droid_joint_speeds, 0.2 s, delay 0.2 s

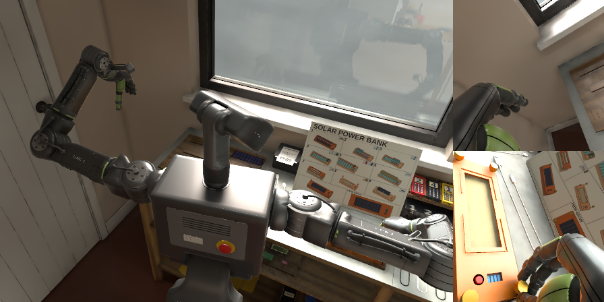R joints 81 107 -108 89 136 -50 -83, 282 -550 48, 1 2 -100, 77 64 2, 3, tips 13 39 123, 23 63 125, 6 51 124, -10 42 57, -21 40 51. L joints 108 83 -65 102 89 -97 18, 400 444 396, 0 0 -100, -100 0 0, 96, tips 15 12 123, 21 -106 124, 4 -106 125, -13 -107 122, -28 -104 102. Torso joints 389. Base. Camera -556 -154 1006, 77 17 -62, 24 -97 3

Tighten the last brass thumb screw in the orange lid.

[-0.72, 0.10, 0.36, 0.41, -0.54, 0.86, 1.31, 1.00, 0.007, 0.002, -0.002, 0.000, 0.000, 0.000, 0.000, 0.000, 0.000, 0.000, 0.000, 0.000, -0.002, 0.005, 0.000, 0.00, 0.00, 0.00, 0.00, 0.00, 0.00, 0.00, 0.00, 0.000, 0.000, 0.000, 0.000, 0.000, 0.000, 0.000, 0.000, 0.000, 0.000, 0.000, 0.000, 0.000, 0.000, 0.000, 0.000, 0.000, 0.000, 0.00]
